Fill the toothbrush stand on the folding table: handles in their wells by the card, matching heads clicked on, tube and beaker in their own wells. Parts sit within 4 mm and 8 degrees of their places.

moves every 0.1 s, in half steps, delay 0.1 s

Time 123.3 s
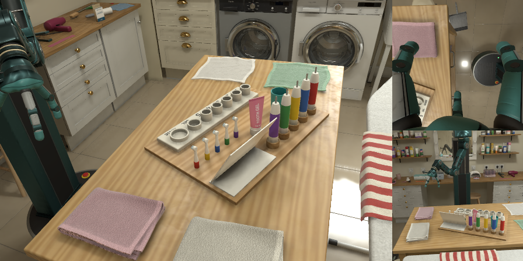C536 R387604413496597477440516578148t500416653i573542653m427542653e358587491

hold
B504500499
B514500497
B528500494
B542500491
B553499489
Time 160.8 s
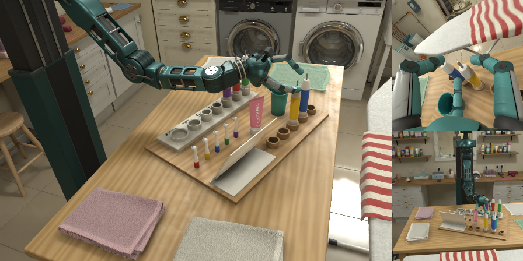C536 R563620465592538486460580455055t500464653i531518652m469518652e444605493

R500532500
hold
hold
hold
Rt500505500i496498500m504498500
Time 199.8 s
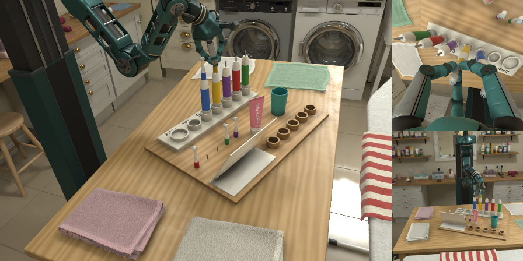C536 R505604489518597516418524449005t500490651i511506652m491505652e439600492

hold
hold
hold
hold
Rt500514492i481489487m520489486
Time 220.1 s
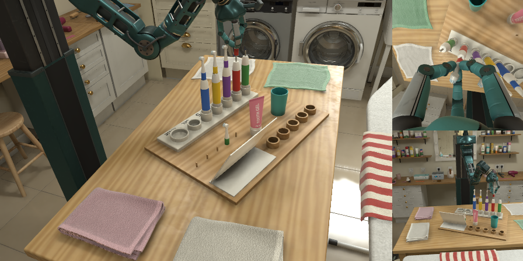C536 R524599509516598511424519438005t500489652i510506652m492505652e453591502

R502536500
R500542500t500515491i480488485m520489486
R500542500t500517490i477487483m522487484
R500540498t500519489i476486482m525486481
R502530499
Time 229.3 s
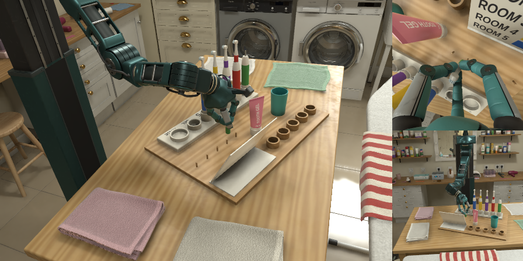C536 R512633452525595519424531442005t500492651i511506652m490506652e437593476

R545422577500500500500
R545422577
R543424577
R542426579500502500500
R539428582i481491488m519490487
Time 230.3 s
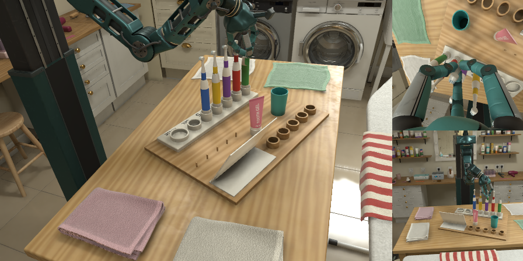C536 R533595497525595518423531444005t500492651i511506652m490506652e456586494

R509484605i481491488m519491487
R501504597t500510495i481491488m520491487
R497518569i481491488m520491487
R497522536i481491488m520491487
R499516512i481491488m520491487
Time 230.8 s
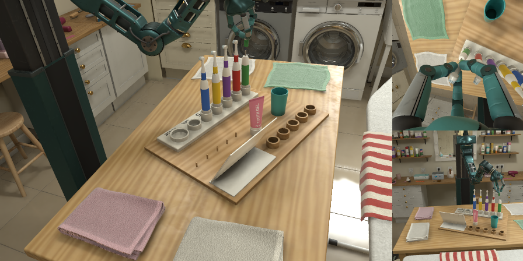C536 R534595518525595518423531444005t500491651i511506652m490506652e456589506

Ri481491488m520491487
Ri481491488m520491487
Ri481491488m520491487
Ri481491488m520491487
R500504502498496500500i481491488m520491487
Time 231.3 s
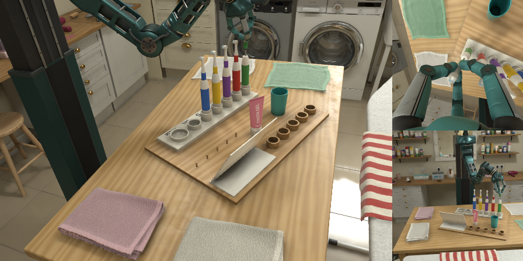C536 R534597519526595518423531444005t500491651i511506652m490506652e455590506

R500508502499490498500i481491488m520491487
R500516502499490498500i480491488m520491487
R500522502499494498500i480492488m520491487
R500530502i480492488m520491487
R500536502i480492488m520491487
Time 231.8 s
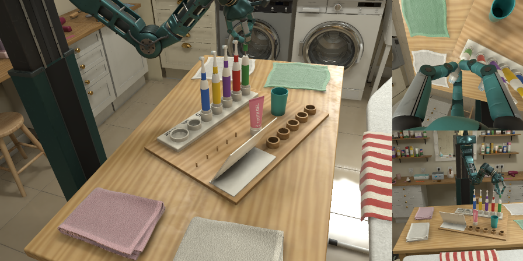C536 R533600519526595518427532440005t500491651i511506652m490506652e453592506

R498544500t500511494i479491487m521491486
R500548498t500513493i477490485m524489484
R500542498t500517490i477487484m524486483
Rt500518489i476486483m525486482
R502532500
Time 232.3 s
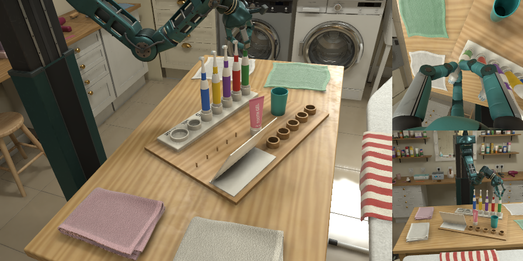C536 R533605519528594519428534440005t500492651i511506651m491505651e451594507

hold
R502528500
R502512499501496504500
R502496499501492504500
R504492499
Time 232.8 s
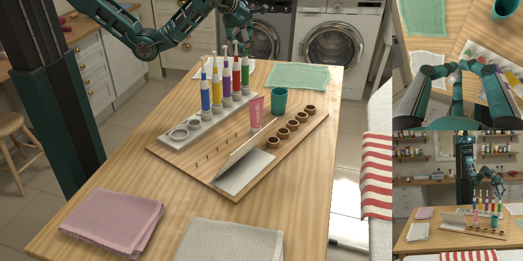C536 R533604519526595520429532438005t500492651i511506651m490505652e452593506

R502494500
R498494501t500512493i482490488m519489487
Rt500511494i482490489m518490488
hold
hold
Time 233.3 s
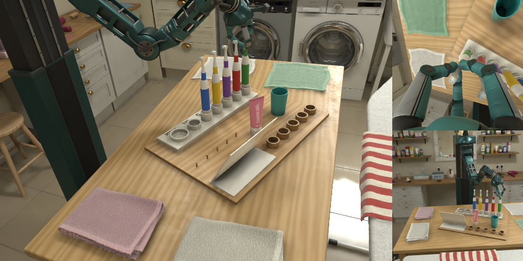C536 R533603519525595520429532437005t500492651i511507652m490506652e453592506

hold
R500504500
R498506500
hold
R500502500
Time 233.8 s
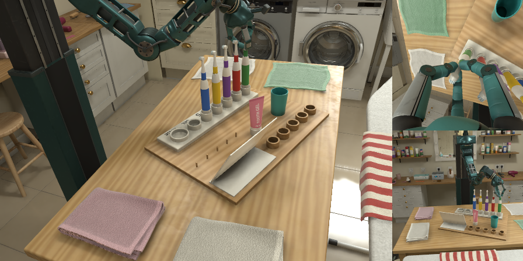C536 R533604519525595520429532437005t500492651i511507652m490506652e452592506

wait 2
Rt500509495i486492492m514492492
Rt500503499i495497498m505497498
Rt500499500i501500500m499500500
Rt500499500
R500504500t500498499i501501499m499501499
Rt500498500i502501500m498501500
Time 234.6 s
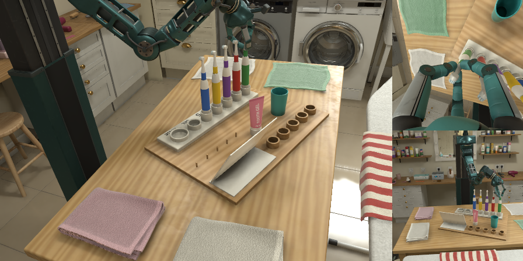C536 R533604519525595520429532437009t500490652i513507652m489506652e452592506

Rt500497500i503502500m497502500
hold
Rt500497500i501500500
Rt500497500i499499500
Rt500497501
Ri500500501
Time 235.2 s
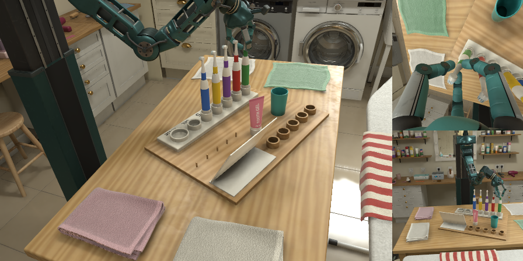C536 R533605519525595520429532437016t500484652i515508652m486508652e452593506

Rt500498501
Rm499500500
hold
R500496500t500497500i502501500m497502501
R500478500t500492500i507504500m492504501
R500456500t500490500i509505500m491505500
R501440496502502499500t500492500m493504500
R501436486505508497500
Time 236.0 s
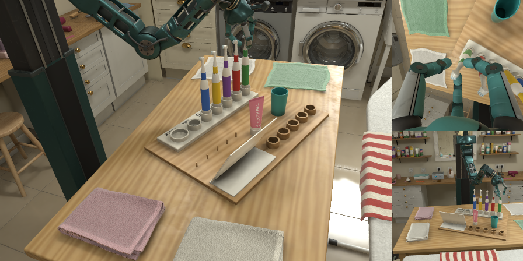C536 R533599519525595520429532437034t500474653i522513653m478512652e455589505

R502442457512516493500m498501500
R504452427517522490500
R501474405520526486500
R500492401522528485500
R499510405522528487500
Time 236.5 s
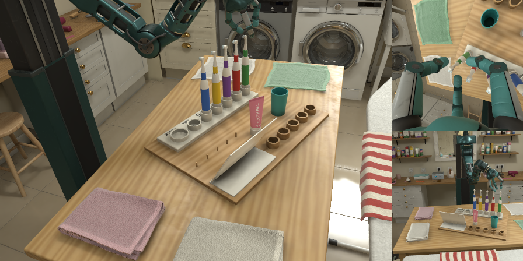C536 R534587503537589526423546455040t500472653i524514653m476514652e452589494

R499518411522528487500
R497528415522530487500
R496534419522530485500
R495540420522530485500
R495546422522530485500
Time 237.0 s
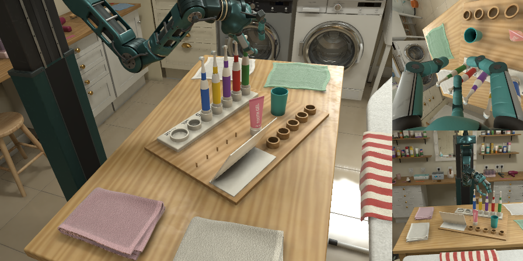C536 R534594479557576532423563491040t500472653i524514653m476514652e440597487

R494554424522528487500
R495564429522528487500
R494574435520530486500
R494582443520528486500
R496576460515522489500
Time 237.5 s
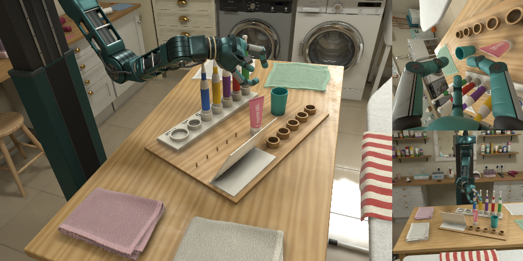C536 R533611461573561529432570523040t500472653i524514653m476514652e429604488

R498560477510516492500
R498534491505508495500
hold
R500500500
hold
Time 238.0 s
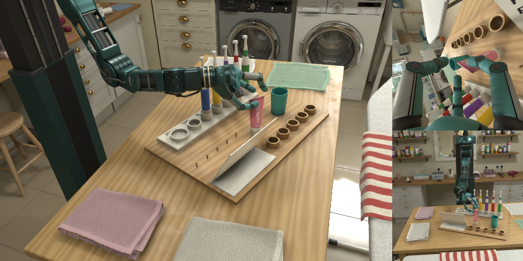C536 R533619457578557527437571531040t500472653i524514653m476514652e426606489

R502504500
R502524500
R500544500500498502500
R500554500
R500546500500498500500
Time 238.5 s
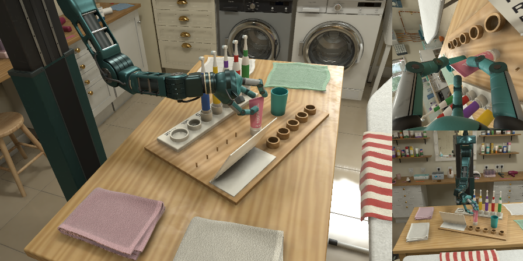C536 R533626457577558527436571530040t500472653i524514653m476514652e426606489

R500528500
hold
hold
hold
R500500500t500505500i495497500m504498500
hold
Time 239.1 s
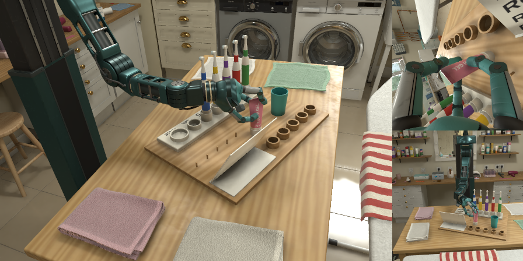C536 R533630457577558528436571530036t500474653i522513653m477513652e426606489

Rt500505500i495497500m504498500
Rt500505500i495497500m504497500
Rt500505500i495497500m504498500
Rt500505500i495497500m504497500
Rt500505500i494497499m504497500
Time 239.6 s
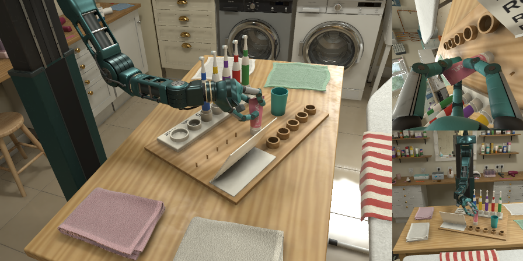C536 R533630457577558528436571530022t500481653i516509653m482510653e427606489

Rt500505500i494497499m504497500
Rt500505500i495497500m501500500
Rt500505500i495497500
Rt500505500i494497499
Rt500505500i493496499
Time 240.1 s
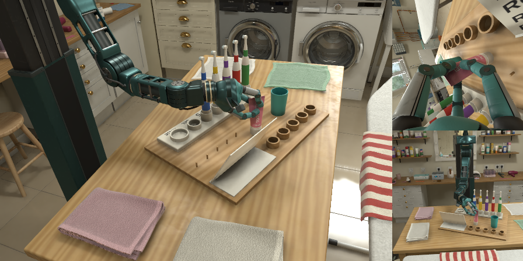C536 R533630457577558528436571530012t500489653i511506654m483510653e427606489

Rt500505500i494496499
Rt500505500i494497499
Rt500503498i495497496m507496497
Rt500505496i491495493m511493495
R500498500498498500500
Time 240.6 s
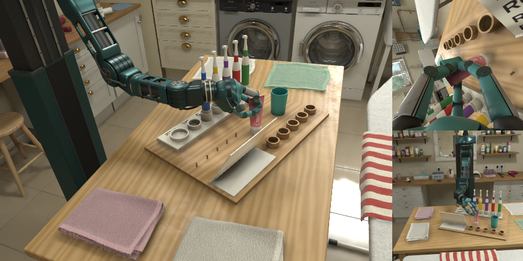C536 R533630457577558528436571530007t500493652i507504653m483510653e427606489

R500492500493496496500t500506497i490494495m511493495
R492484500491496496500i491495495
R474478504494496499500i490494495
R449472508498490500500
R420466513500480500500
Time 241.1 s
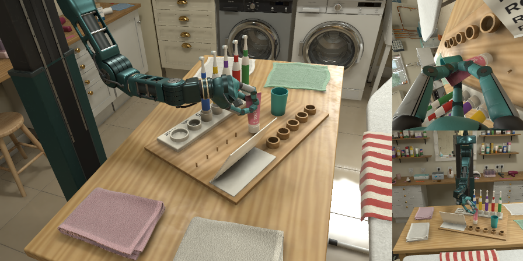C536 R528626458577558528436573523006t500493652i507504653m483510653e423607490

R401464517500470500500
R392468520500464500500
R391472522500462500500
R391474522502460500500
R396480521502464500500
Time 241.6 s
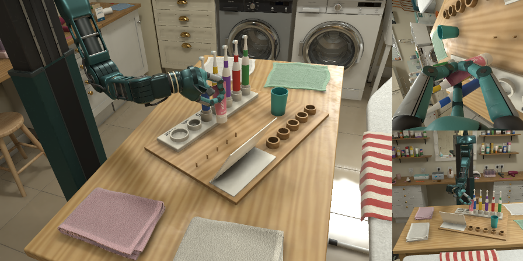C536 R501618464565558549432574503006t500493652i507504653m484510653e413610488

R405488518502470500500
R429502513500480500500
R461514507
R485518502502496500500
R498510501
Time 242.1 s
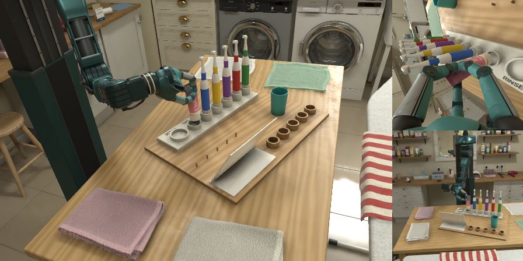C536 R485619467557557558433574494006t500493652i507504653m484510653e408611488

hold
hold
hold
R500502500500504502500
R500504498497508505500
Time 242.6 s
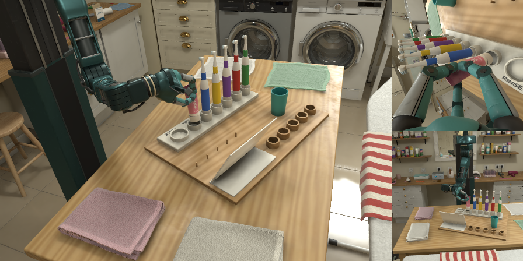C536 R485619467557558558432573494006t500493652i507504653m484510653e408611489

R502508499497508505500
R502508499497508505500
R502512500499506504500
R500518500500504502500
R500524500
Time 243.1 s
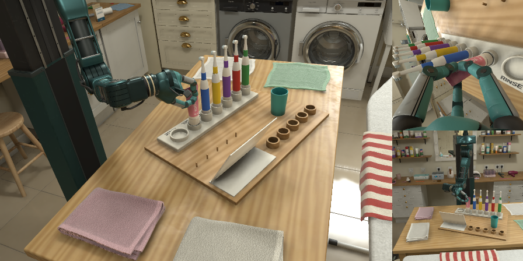C536 R486622466558561554429570497006t500493652i507504653m484510653e407612491

R500528500
R500518500
R500508500
hold
hold
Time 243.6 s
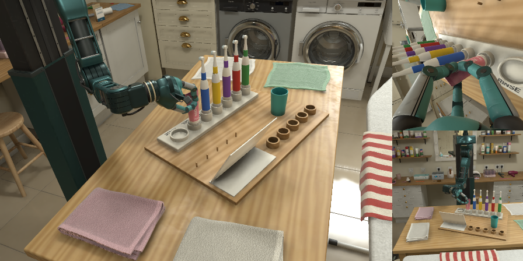C536 R486626466559561553429571497006t500493652i507504653m484510653e407613492

Rt500503499i495497497m505497498
Rt500499500i499500500m501500500
Ri501500500m499500500
Rt500498500i502501500m499501500
Rt500498500i502501500m499501500
Rt500497500i503502500m498501500
Rt500489500i511506499m493504499
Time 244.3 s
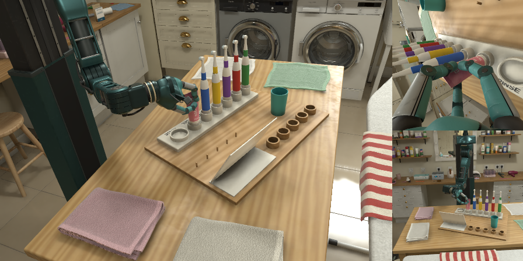C536 R486626466558561553429570497012t500490652i509505653m481511654e407613492

Rt500488500i514508499m492505499
Ri510506499m495503499
Ri504502500m500500499
Rm503498500
Ri499499501m504498500
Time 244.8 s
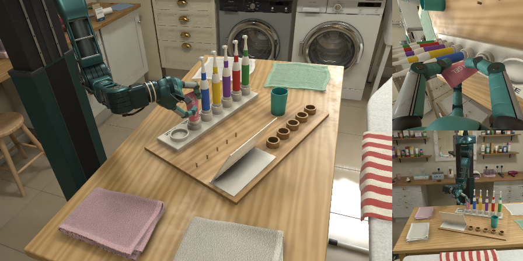C536 R486626466558561553429570497032t500478652i520512652m476514652e407613492

Rm504498500
Rm504498500
hold
R500488500t500493500i505503500m496502500
R500468500t500487500i510506500m490506500
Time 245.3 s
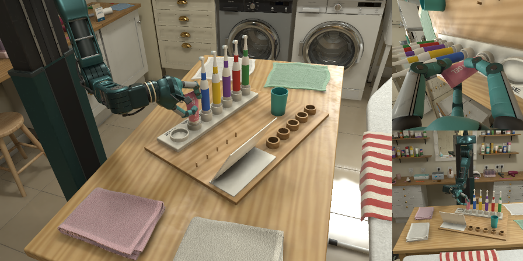C536 R486626466558561553429570497030t500477652i520512653m479512652e407613492

R504448499497500503500t500483500i514508500m486508500
R513434497492500506500t500485500i514508500m486508500
R534434494485500509500
R563444489479498511500
R589464489474498514500
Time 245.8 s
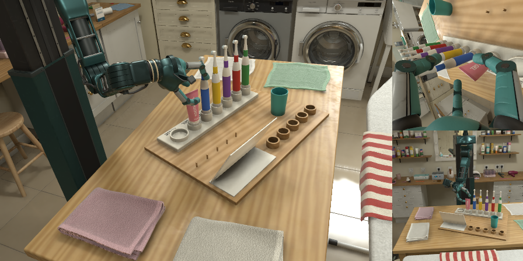C536 R495610464553571546424564488069t500457652i537521653m463522652e414609486

R604488495469498515500
R606506504467498517500
R604516513467498518500
R599522523467498518500
R595528532465498516500
